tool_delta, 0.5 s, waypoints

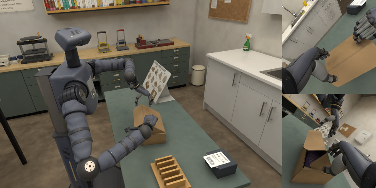R 10 716 917, 15 84 52, 14 -54 83, 49, tips 14 13 124, 21 79 125, 4 76 125, -12 73 122, -27 74 109. L -24 661 1086, -13 99 -1, -99 -13 -4, 77, tips 15 -1 124, 21 -93 125, 4 -93 125, -13 -93 121, -27 -95 107. Base. Camera 1664, -3 47 88, 100 6 0

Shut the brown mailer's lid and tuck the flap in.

R500500500500500500499t500501500i500497500m500500500r500500500l500500500 L524500533506499495491t500494500i500505500m500503500r500505500l500505502
